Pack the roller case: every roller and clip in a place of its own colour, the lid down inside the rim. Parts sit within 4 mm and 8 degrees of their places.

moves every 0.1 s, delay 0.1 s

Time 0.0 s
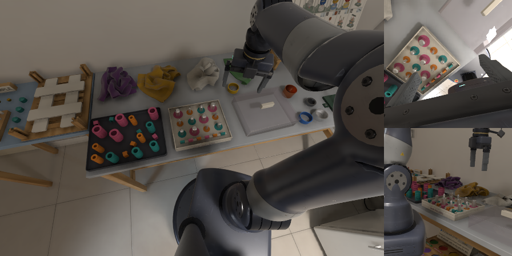C563 R545606346500600500597500476110e546521265 E514562

hold
B499502504
B498508516
B496517531
B493525546
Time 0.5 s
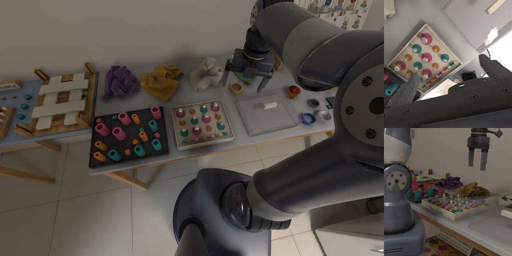C563 R545607346500600500597501476110e545521265 E514562

B491531557
R499499499 B489535566
B488537571
B488538572
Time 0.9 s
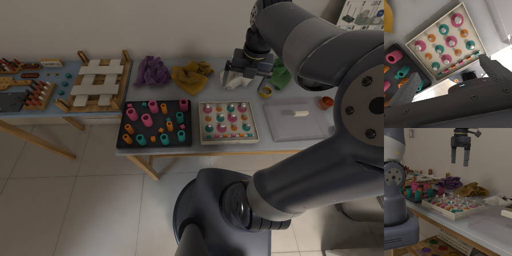C563 R545606346500600500597500476110e545521265 E514562

B489536569
B490533563
B492528554
B494522540
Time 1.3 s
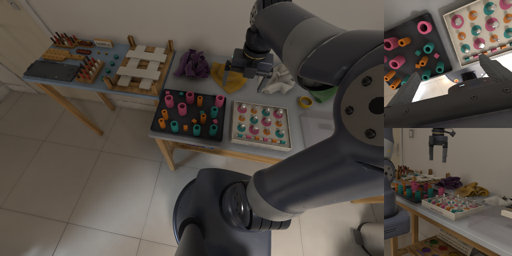C563 R545606346500600500597500476110e546521265 E514562

B496514526
hold
hold
hold
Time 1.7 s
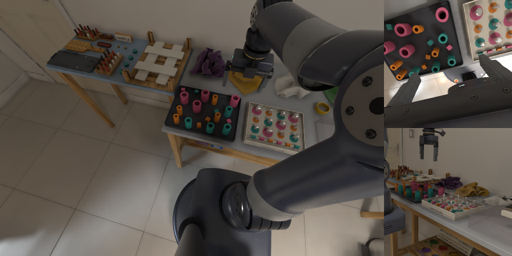C563 R545606346500600500597500476110e546521265 E514562

hold
hold
hold
hold
E492493
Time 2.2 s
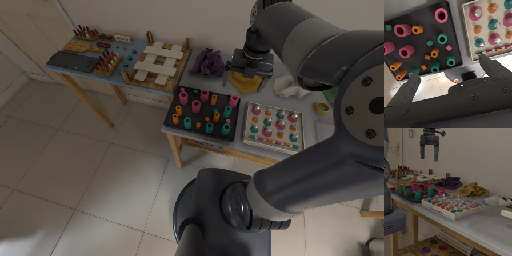C563 R545606346500600500597500476110e546521265 E514562

E472476
E451457
E443450
E457462
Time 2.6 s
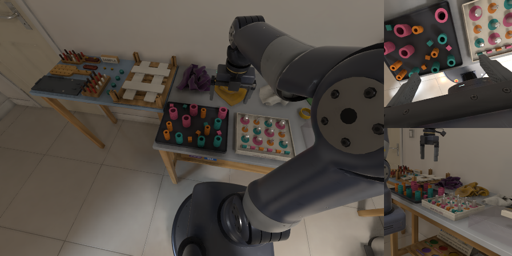C555 R526609349500600500600500492110e540524269 E505554

hold
hold
hold
hold
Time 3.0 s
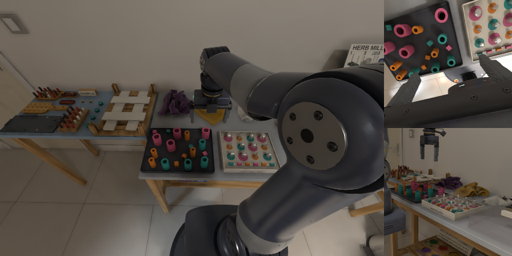C551 R516610349500600500600500500110e537525271 E500550

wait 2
R500507501500500500460
R498517503500500500460
R496530506500500500460
R495540507500500500460
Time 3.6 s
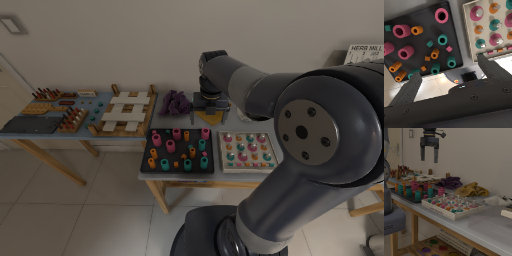C551 R516615350500600500600500500096e535526275 E500550

R495543508500500500460
R496540507500500500466
R497529506
R498518503
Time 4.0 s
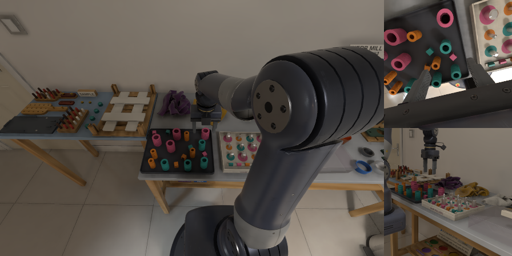C551 R513633354500600500600500500060e532529286 E500550

R499507501
hold
hold
hold
hold
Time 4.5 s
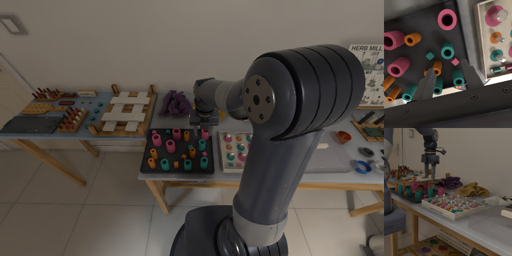C551 R513636354500600500600500500048e532529287 E500550

hold
R501499499
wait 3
R502507502
R502516503
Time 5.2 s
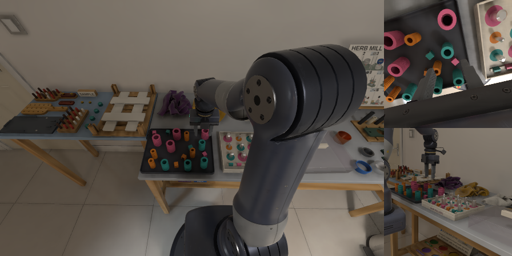C551 R513637355500600500600500500048e532529288 E500550

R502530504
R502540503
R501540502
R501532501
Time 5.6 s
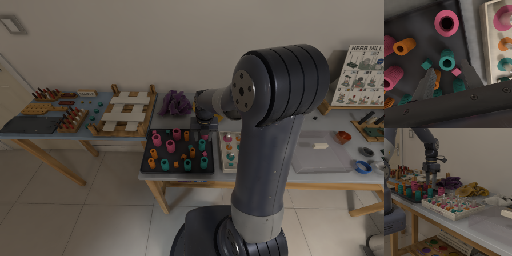C551 R514652356500600500600500500048e529534298 E500550

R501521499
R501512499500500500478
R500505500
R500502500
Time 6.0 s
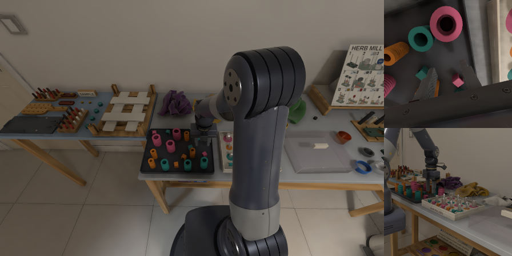C551 R514659356500600500600500500035e528536303 E500550

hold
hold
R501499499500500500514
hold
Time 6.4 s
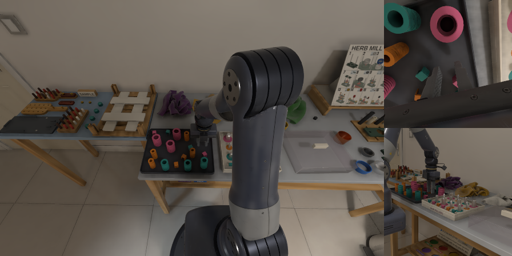C551 R514659356500600500600500500029e528536303 E500550

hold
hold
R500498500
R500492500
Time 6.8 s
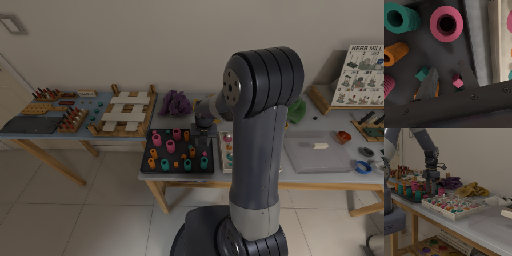C551 R514659356500600500600500500040e528536303 E500550

R501484499500500500508
R501473499
R501468499
R500479499
